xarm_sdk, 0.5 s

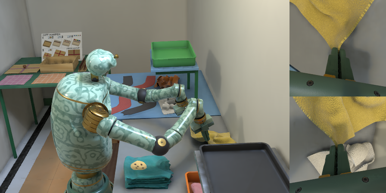R 651 -154 101, 32 5 -95, 94 13 32, 3. L 614 69 95, 30 4 -95, -94 -13 -31, 2. Base. Camera 141 -1646 1027, 12 91 -40, 99 -15 -5
right.set_servo_cartesian([651.0, -154.0, 100.9, 161.4, -0.3, 98.0])
right.set_gripper_position(20)
left.set_servo_cartesian([614.2, 68.7, 94.5, -162.2, -0.1, -82.4])
left.set_gripper_position(19)
base.move(0.0, 0.0, 0.0)

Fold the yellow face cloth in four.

right.set_servo_cartesian([604.7, -143.4, 135.0, 155.9, -0.5, 93.9])
right.set_gripper_position(0)
left.set_servo_cartesian([587.9, 96.7, 129.4, -156.5, 0.2, -86.6])
left.set_gripper_position(0)
